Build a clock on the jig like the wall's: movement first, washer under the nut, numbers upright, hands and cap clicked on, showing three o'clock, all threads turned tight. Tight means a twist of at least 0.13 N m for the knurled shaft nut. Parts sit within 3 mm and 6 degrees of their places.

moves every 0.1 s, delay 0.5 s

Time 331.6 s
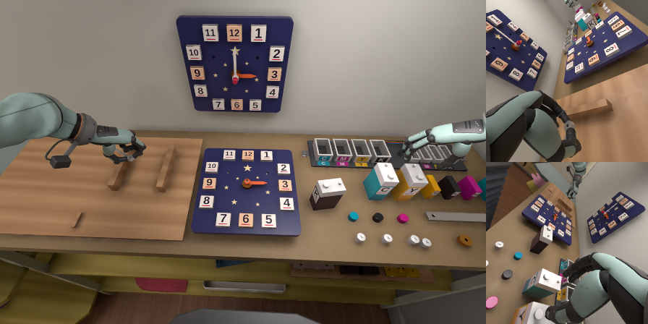C551 R597601324500600500411500545050t512508604i518571605m503571605e633556244 L433614336499600501413500451004t514473590i515451591m505463555e374554265 E503544

L542499492500519499500
L541499492500519499500e527508527
L541498492500519500500
L541498492500519500500
L542498492500518500500
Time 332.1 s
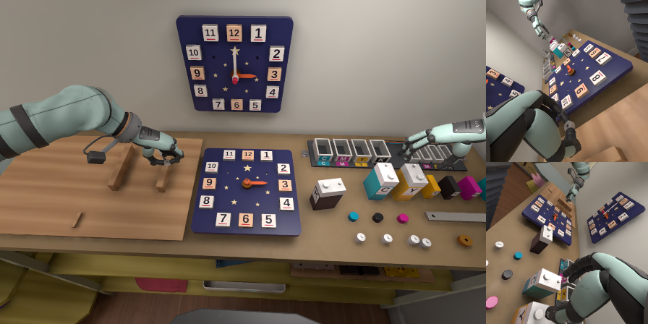C551 R597601324500600500411500545050t512508604i518571605m503571605e633556244 L457614332499600500401499485004t514473590i515451591m505463555e382561278 E503544

L542499491500518500500
L541498492500519500500
L540498492500518500500
L533501493500515499500t501497499i501504498m500499499
L522507495501510499500
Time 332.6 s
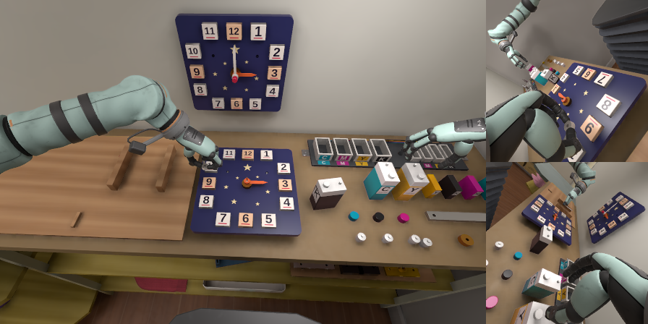C552 R597600323500600500411500545050t512508604i518571605m503571605e633556244 L480614328500600500402500521004t514473590i515451591m505463555e397565292 E503544

L511508497501505499500
hold
L499500499500500500500
hold
hold
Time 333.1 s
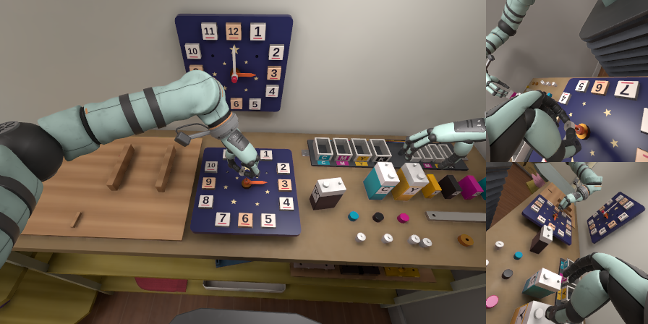C552 R597600323500600500411500545050t512508604i518571605m503571605e632556244 L501615325500600500414500551004t514473590i515451591m505463555e418568302 E503544

hold
hold
L497498499
hold
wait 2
L499500500502494497500
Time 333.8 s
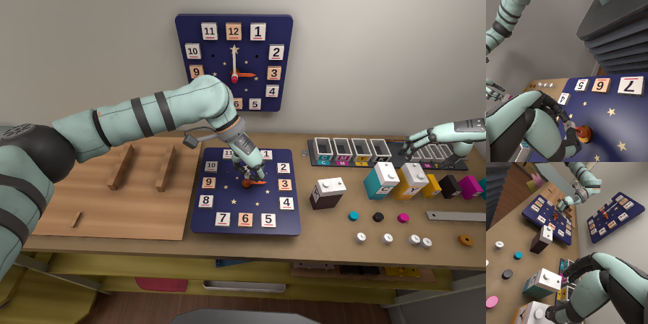C552 R597600323500600500411500545050t512508604i518571605m503571605e633556244 L503617324500600500415500553004t515473590i516451591m505462554e422570303 E503544

L499501500504488495500
L498500499503491496500
hold
hold
hold
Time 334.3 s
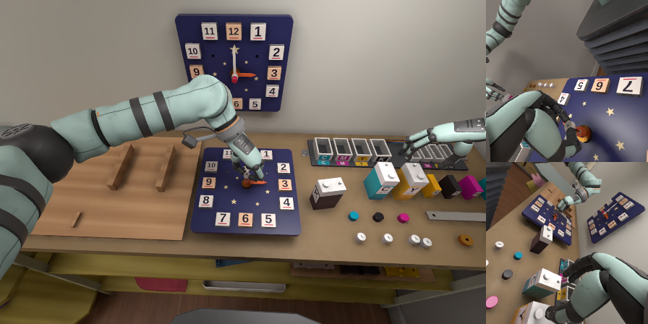C552 R597600323500600500411500545050t512508604i518571605m503571605e633556244 L502617324500600500415500553004t515473590i516451591m505462554e422570302 E503544

hold
hold
hold
L499500499500505500500
L499501499501509500500
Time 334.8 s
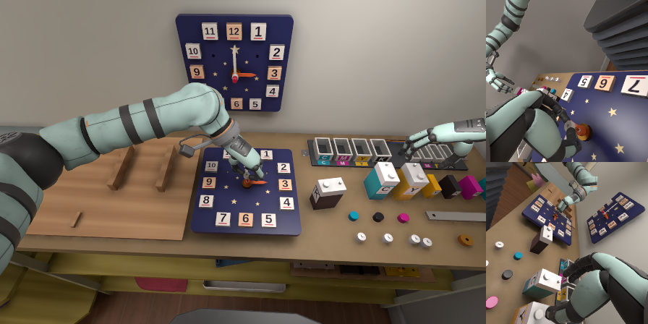C552 R597600323500600500411500545050t512508604i518571605m503571605e633556244 L503617325504600504410502543004t515473590i516451591m505462554e417572301 E503544

L499501499501507500500
L499501499
L499501499
hold
hold
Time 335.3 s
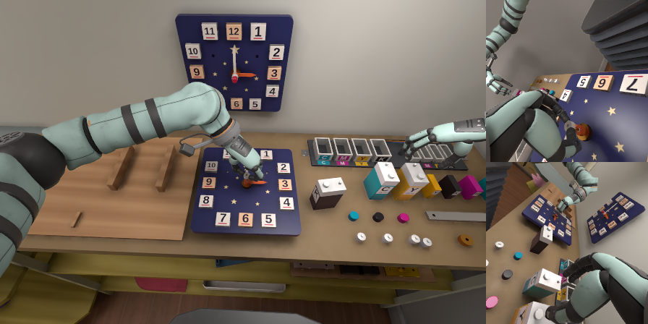C552 R597600323500600500411500545050t512508604i518571605m503571605e633556244 L503618325505600504412502548004t515473590i516451591m505462554e418572301 E503544

hold
L499500499500497499500
L499502499499495499500
L499503499
L499502499
hold
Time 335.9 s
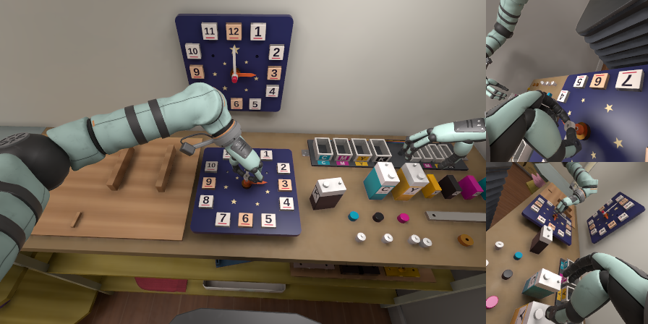C552 R597600323500600500411500545050t512508604i518571605m503571605e633556244 L502619325505600504414502551004t515473590i516451591m505462554e419573301 E503544

L499499499
hold
hold
L499499499500496499500
L499500499500494498500
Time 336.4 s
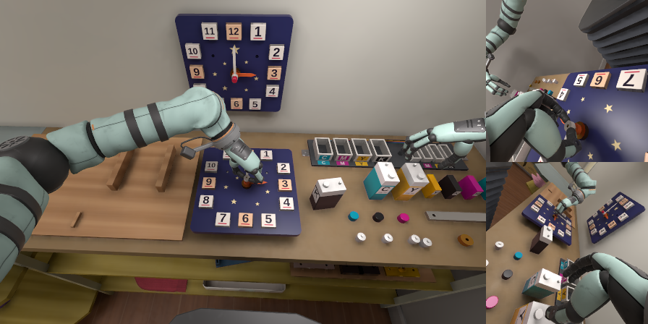C552 R597600323500600500411500545050t512508604i518571605m503571605e633556244 L503620325505600503412503548004t515473590i516451591m505462554e418574300 E503544

L499500499500496499500
hold
hold
Lt500498500
Lt500499500i500501500
Lt500501500i500499500
